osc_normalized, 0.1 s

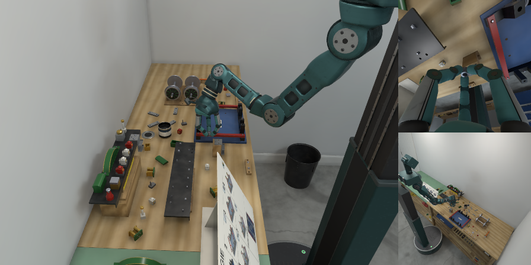R 436 -238 117, -9 7 -99, -87 -49 4, 12, tips 0 -13 153, 13 7 152, -13 8 153. Base. Camera 458 806 854, 1 -81 -58, -100 -2 1

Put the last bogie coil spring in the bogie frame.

[-0.099, -0.115, 0.002, 0.002, 0.007, -0.092, 1.00, 0.000, 0.000, 0.000, 0.000, 0.000, 0.000, 0.000, 0.000, 0.000, 0.000, 0.000, 0.000]
